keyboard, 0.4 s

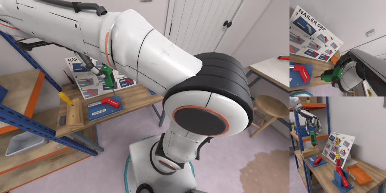R -190 301 397, 33 94 -5, 16 0 99, 36, tips 21 38 177, 33 95 178, 8 95 178, -14 60 79, -31 59 72. Base. Camera 615, 0 78 62, 100 0 0

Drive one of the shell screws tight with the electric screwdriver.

> a2 f32 s8 x15
